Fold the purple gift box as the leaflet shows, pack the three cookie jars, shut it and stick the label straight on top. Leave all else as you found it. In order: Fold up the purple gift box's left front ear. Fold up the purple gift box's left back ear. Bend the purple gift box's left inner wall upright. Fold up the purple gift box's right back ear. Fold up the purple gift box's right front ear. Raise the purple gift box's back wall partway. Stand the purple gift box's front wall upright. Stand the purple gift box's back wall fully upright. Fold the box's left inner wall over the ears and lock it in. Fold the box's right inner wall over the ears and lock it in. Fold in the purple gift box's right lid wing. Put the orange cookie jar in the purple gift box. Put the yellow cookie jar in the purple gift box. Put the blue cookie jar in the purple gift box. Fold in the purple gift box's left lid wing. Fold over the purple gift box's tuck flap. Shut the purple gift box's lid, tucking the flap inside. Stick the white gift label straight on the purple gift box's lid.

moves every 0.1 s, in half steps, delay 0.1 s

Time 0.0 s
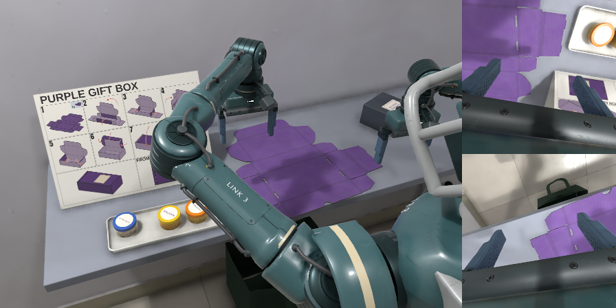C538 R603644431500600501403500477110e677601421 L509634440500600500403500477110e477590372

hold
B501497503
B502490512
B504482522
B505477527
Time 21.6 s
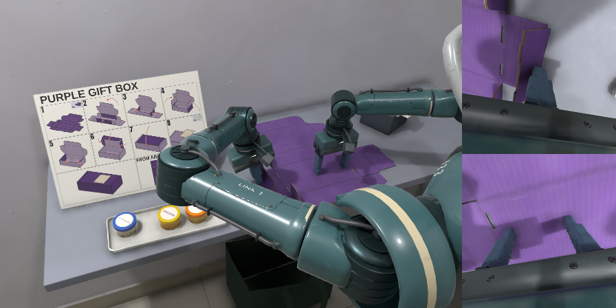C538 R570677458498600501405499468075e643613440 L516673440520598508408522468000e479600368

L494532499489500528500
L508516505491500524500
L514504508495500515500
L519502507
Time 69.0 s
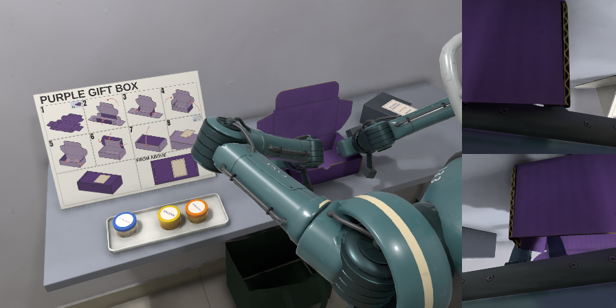C538 R582670473488571570406514469021e659604441 L529674460470570565405486471014e494598385

hold
R507518515505506497503
hold
R507516515
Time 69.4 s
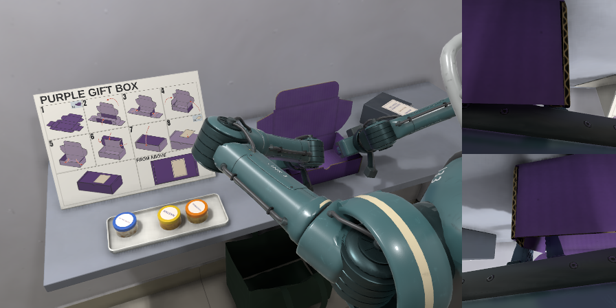C538 R582670474486571569406512468020e660604441 L529673460470570565405486471014e494598385

hold
R499502503500500500500 L501502502500500500500
hold
hold
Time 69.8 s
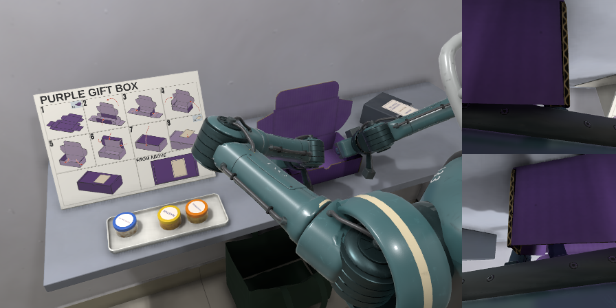C538 R582671474487570570406513469022e659604441 L529674460470570565405486471014e494597385

L500502500
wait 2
R502502508502498499500 L500510500
R505504516503496498500 L500520500
R501506525e496496500 L500524500e503508505
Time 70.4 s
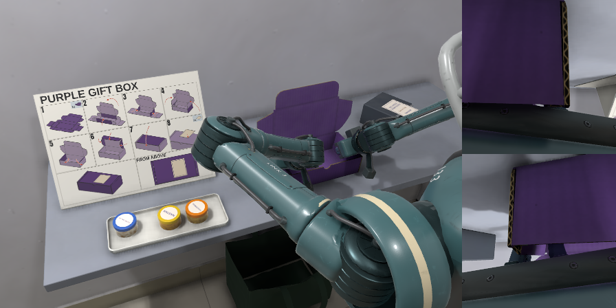C538 R582671475486570570406513468021e659604441 L529673460470570565405486471014e494598385

R498510532 L499524498e507506507
R499516529
R503524517501502497490
R505528511
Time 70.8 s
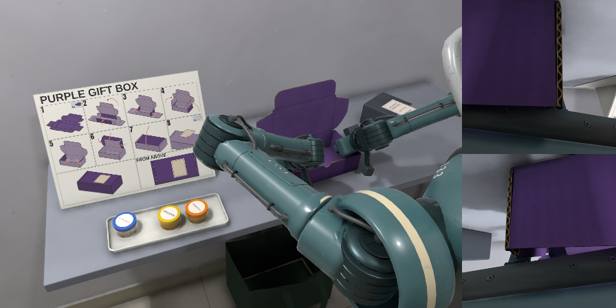C538 R581671478485570570407514467022e658604441 L529674460469570564406486470014e495597386

R504532510501502497500
R504536510
R504542510
R504548510
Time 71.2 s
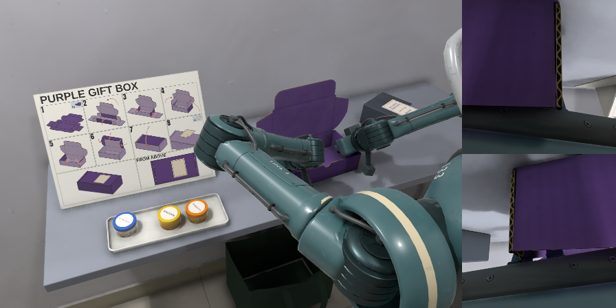C538 R581672478483570570407512465016e660605441 L529674460469570564406486470014e495597386

R504554510503506493510
R504558510503506493503
R504560510
hold
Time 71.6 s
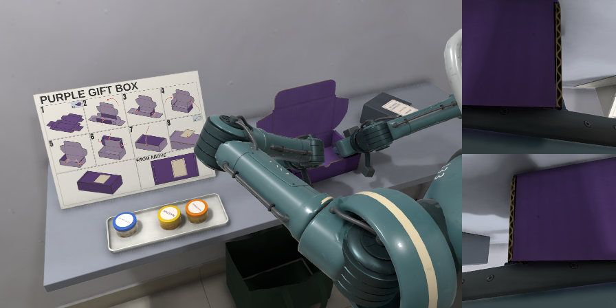C538 R581674478485571569407514465021e659606441 L529674460469570564406486470014e495597386

hold
R499530510
R499514510
R499508510508502502500
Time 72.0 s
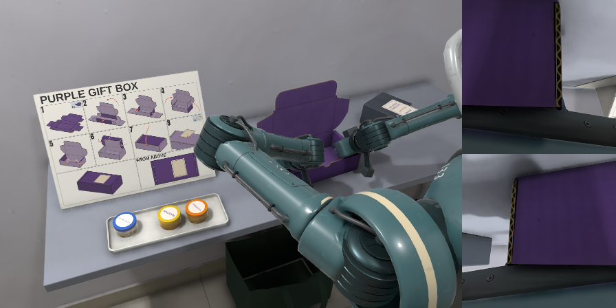C538 R582674478487572568407515466020e658606441 L529674460469570564406486470014e495597386

R497506511
R497508511508500502497
hold
hold
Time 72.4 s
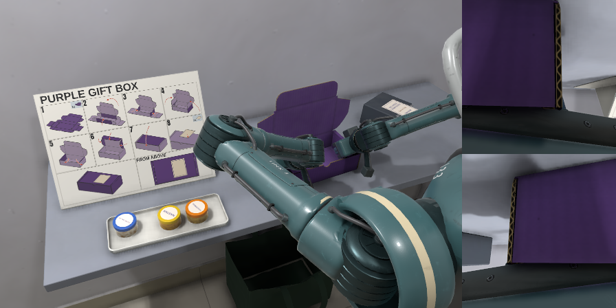C538 R582674478486571569407514467019e659606441 L529674460469570564406486470014e495597386

hold
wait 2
R498510508506500501496
R498510508506500499509e491500501
hold
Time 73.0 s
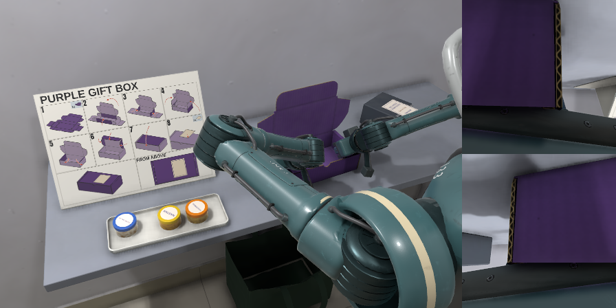C538 R582674478486571569407513467018e659606441 L529674460469570564406486470014e495597386

R499510510506502499500
hold
R500508507506500499516 L500520500501502502496
R499500506506494499500 L500522500
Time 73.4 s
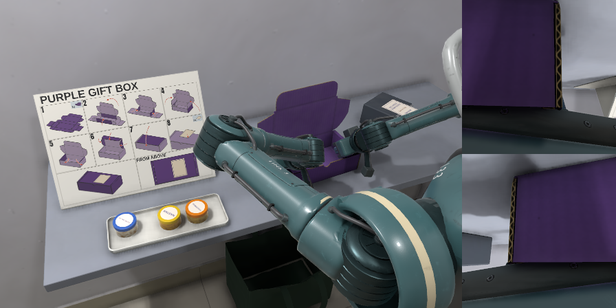C538 R582674478486571569407514467018e658605441 L529674460469570564406486470014e495597386

R500488500504490500500 L500524500501502502497
R503466493 L500524500502502503497
R505444490498498504500
R508434490486496511500e544458492
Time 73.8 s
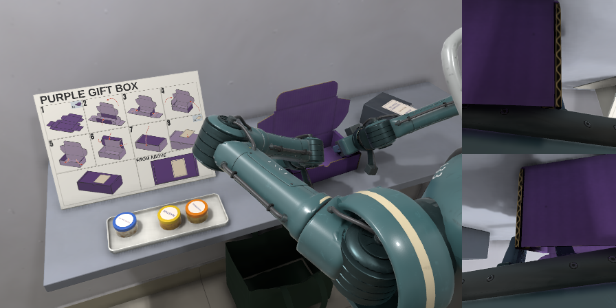C538 R582669478483570570408515463035e661603441 L529674460470571564406487470013e494597385

R516432499477496519466e563454485
R525436510471496522500
R532446525471496522500
R540462541471496522500
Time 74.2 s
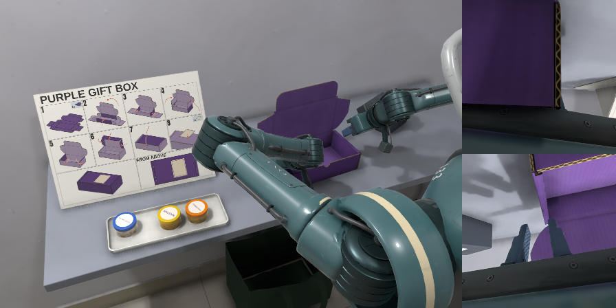C538 R586654477472577558409498459024e674594438 L529674460470571564405487470012e494598385

R539476556471494522500 L500524500500502504500
R534486566470494521500
R520494570472496520500
R495500571473496521500
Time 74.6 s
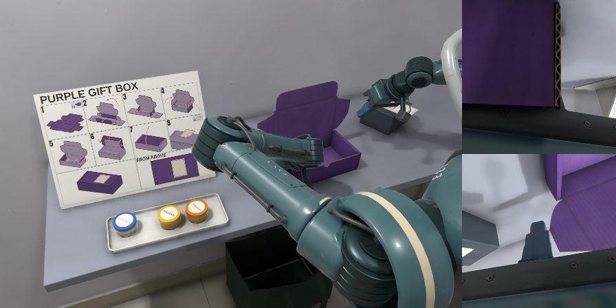C538 R594647488457581540413474459000e685595434 L529674460470571564405487470012e494598385

R469506561471494522500
R448510534471494522500
R440510509473496521500
R447508490473496521500e463522509
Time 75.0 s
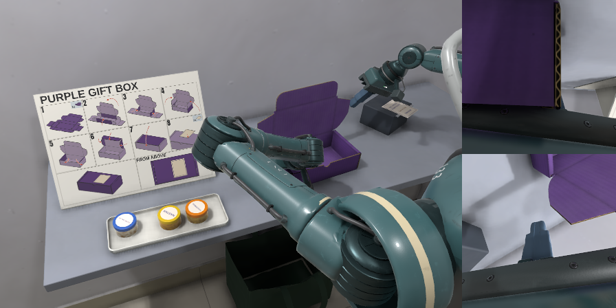C538 R589648500443580520420452464000e675602438 L529674460470571564405487470012e494598385

R469508479478496518500
R498506473489498509500
R514502466
R518498456
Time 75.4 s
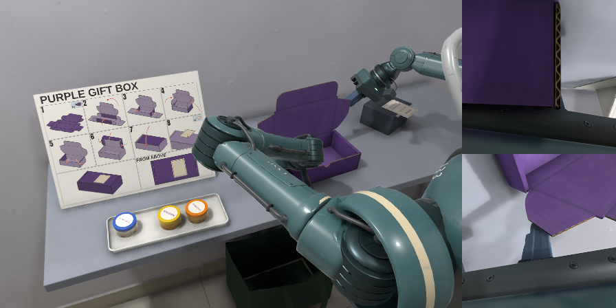C538 R583649496433574507428438470000e672606439 L529674460470571564405487470012e494597385

R511498446
R498498447
R483496454497500499500
R466494460e498486501
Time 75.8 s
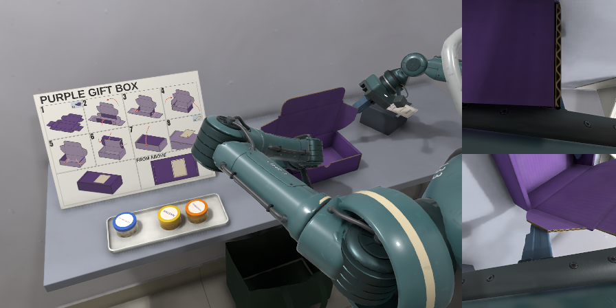C538 R585648485433574508427438470000e681604435 L529674460472571565405488471012e494597385

R457494468e483486506
R455498481e476492510
R469502484503500498500
R500504477516504492500
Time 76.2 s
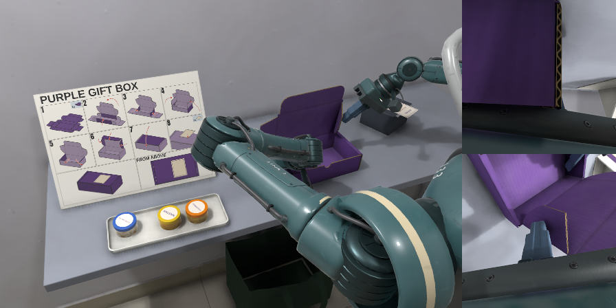C538 R578647478434574507427438471000e679602436 L530674461472571565405488472012e494597385

R535506474527508486500
R559510478532508483500
R567512482531508481526
R570512488529510482500
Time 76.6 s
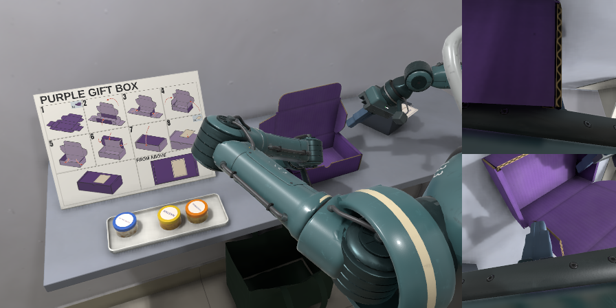C538 R584647473441577524421451464000e686597433 L530674461472571565405488472012e494597385

R570512492530510484500
R571514496532510483500e545500470
R567514499531510481500
R559510501529508482500
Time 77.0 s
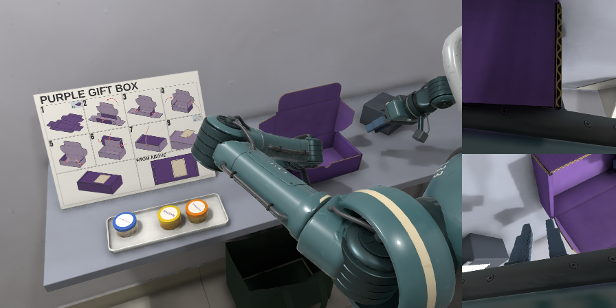C538 R600650470454576546413470461026e697596427 L530674461472571565405488472012e494597385

R543508502525508487500
R521506504514504492500
hold
hold
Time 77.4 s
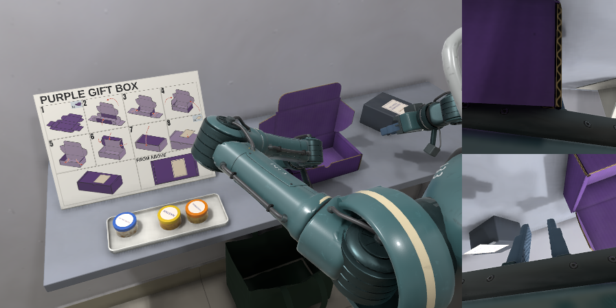C538 R609651469463570561409485462026e702598423 L530674461472571565405488472012e494597385

R499502503500500500500
hold
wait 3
R497502502
hold
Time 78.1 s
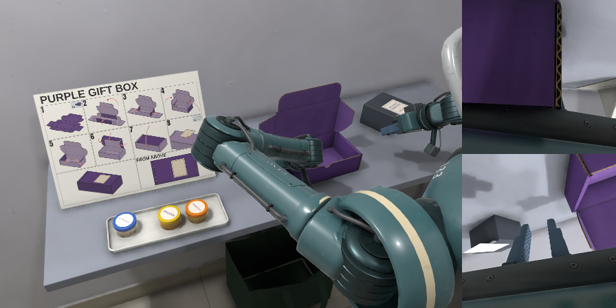C538 R609651469464570561409486462026e702598423 L530674461472571565405488472012e494597385

hold
hold
L496508498501492509528
L498492497502486511500
L503472489502488511500
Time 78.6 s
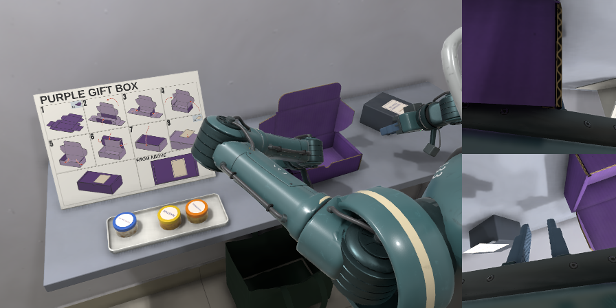C538 R609651470464570561409486462026e702598423 L529674460471571564405487470015e494597385

L510454478503492505540
L510436463501488497540e496458490
L508426453496480493538
L500426443494476490500
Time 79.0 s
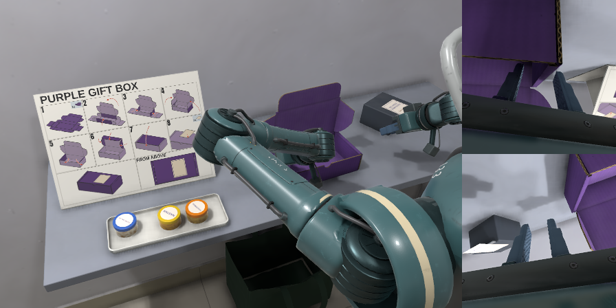C538 R609651470464570561409486462026e702598423 L531665455464570562408486463051e495592385

L483434438493476488500
L458458439493476488500
L435482444494476487500e452488441
L421498448494476487500e450496434
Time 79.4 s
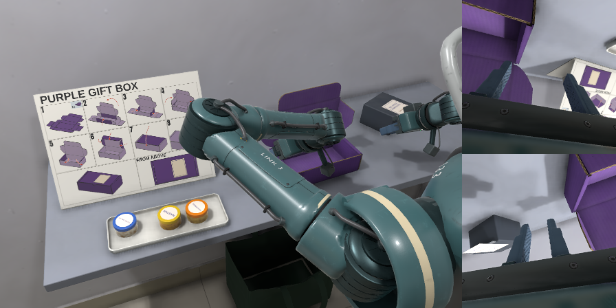C538 R609651470464570561409486462026e702598423 L527651442460576551415491447080e488585377

L416502451493476488500e450504430
L413504455493476488500e453510428
L414504456494476490500e458512427
L414504459493476488500e465510428
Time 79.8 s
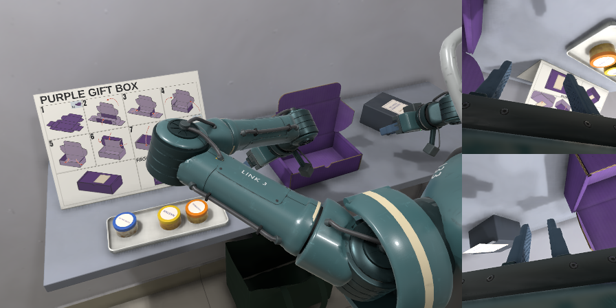C538 R609651470464570561409486462026e702598423 L509651431459582540426496433080e477585361

L414504459493478488500
L414508459495478489500
L415516461495476489500
L425528466493476488500
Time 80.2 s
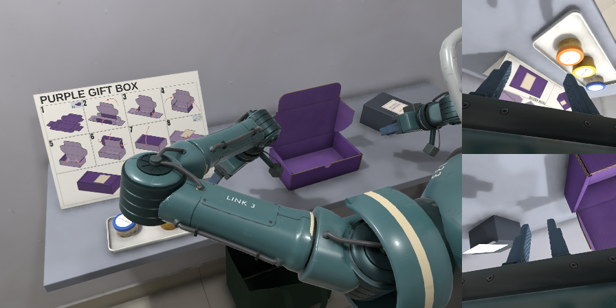C538 R609651470464570561409486462026e702598423 L490652422461587530438499421080e470589345

L438538472493476488500
L461542482494476490500
L480540491494478490500e501504509
L493522497496486493500
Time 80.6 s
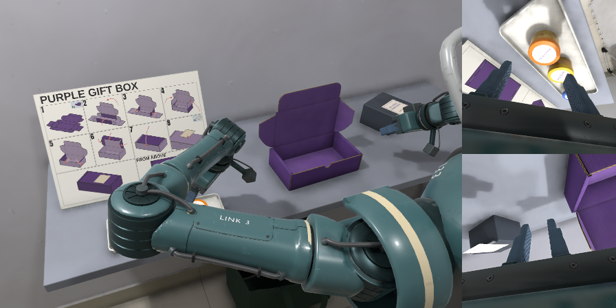C538 R609651470464570561409486462026e702598423 L476660415465592518454500411080e468593337

hold
L500500500
hold
L500506500
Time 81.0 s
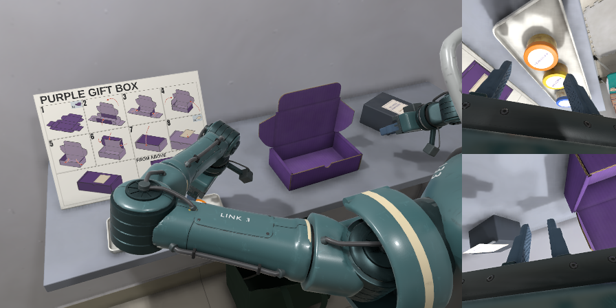C538 R609651470464570561409486462026e702598423 L476662415467593514459500409080e468593339

L500524500
L498544501500500500497
L498544501
L498532501500500500497
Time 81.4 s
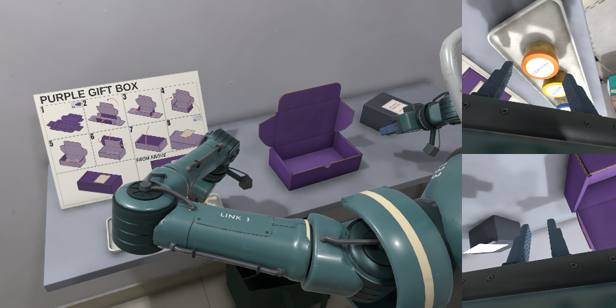C538 R609651470464570561409486462026e702598423 L475669415467593514459499409077e468595340

L500520500
L500510500500500500497
L500504500
L500500500500500500497
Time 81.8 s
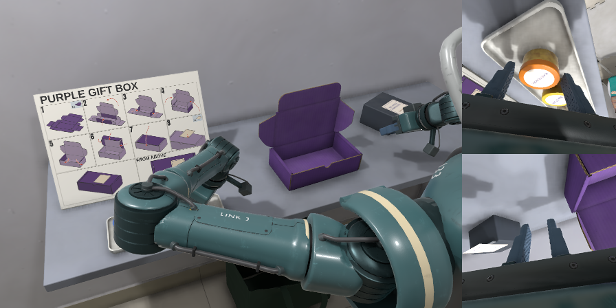C538 R609651470464570561409486462026e702598423 L475673415467593514459499409071e468597341

L500500500
L500500500500500500497
hold
L500500500500500500497
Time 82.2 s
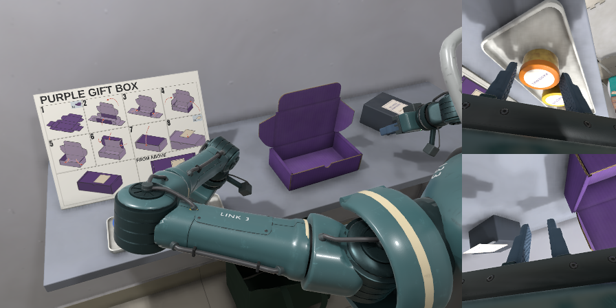C538 R609651470464570561409486462026e702598423 L475673415467593514459499409065e468597341

hold
L500500500500500500497
hold
L501498497500500500497
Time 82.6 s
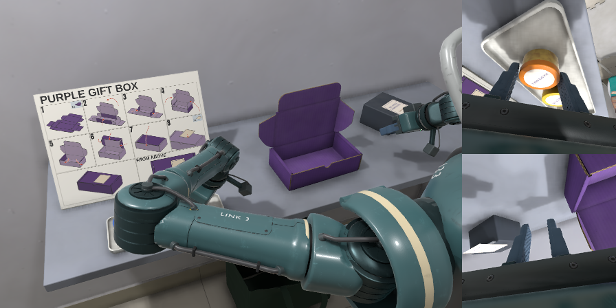C538 R609651470464570561409486462026e702598423 L475673415467593514459499409059e468597341

hold
L500498500500500500497
hold
L500500500
